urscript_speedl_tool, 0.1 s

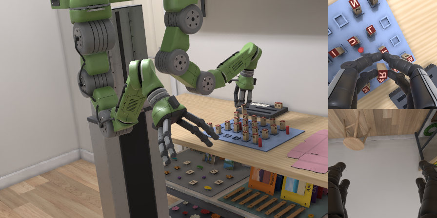R 26 435 1105, 45 71 -55, 77 0 63, 126, tips 18 -74 147, 18 74 147, -18 74 147, -18 -74 147. L 290 607 2009, -21 97 15, -14 -18 97, 0, tips 18 6 146, 18 -7 146, -18 -15 147, -18 16 147. Base. Camera 1518, -3 28 96, 99 10 0

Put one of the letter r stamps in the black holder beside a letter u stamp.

speedl(in_tool([0.000, 0.000, 0.000, 0.00, 0.00, 0.00]), a=5) # right
rq_move(0) # right
set_thumb([0.000, 0.000, 0.000]) # right
set_index([0.000, 0.000, 0.000]) # right
set_middle([0.000, 0.000, 0.000]) # right
set_ring([0.000, 0.000, 0.000]) # right
speedl(in_tool([-0.179, 0.201, 0.007, -0.12, -0.13, 0.74]), a=5) # left
rq_move(255) # left
set_thumb([0.000, 0.000, 0.000]) # left
set_index([0.000, 0.000, 0.000]) # left
set_middle([0.000, 0.000, 0.000]) # left
set_ring([0.000, 0.000, 0.000]) # left
set_base([0.000, 0.000, 0.00])
